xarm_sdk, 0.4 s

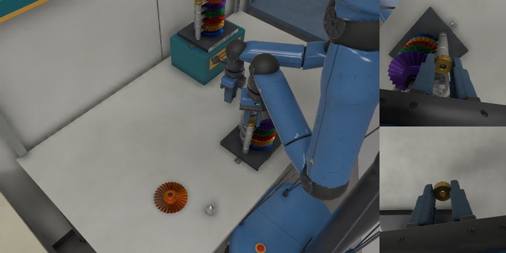R 465 -25 69, 0 0 -100, 17 -99 0, 26. L 283 110 193, 1 0 -100, 81 59 0, 26. Base. Camera -33 725 1004, 43 -45 -78, -73 -68 -1
right.set_servo_cartesian([464.6, -24.6, 69.4, -180.0, -0.1, 9.5])
right.set_gripper_position(237)
left.set_servo_cartesian([282.8, 109.8, 192.8, 179.8, 0.4, 126.3])
left.set_gripper_position(238)
base.move(0.0, 0.0, 0.0)

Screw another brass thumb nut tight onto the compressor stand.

right.set_servo_cartesian([464.1, -24.5, 69.8, -180.0, -0.1, 9.5])
right.set_gripper_position(0)
left.set_servo_cartesian([281.4, 111.1, 191.5, 180.0, 0.1, 71.3])
left.set_gripper_position(0)
base.move(-0.1, 0.1, 0.0)
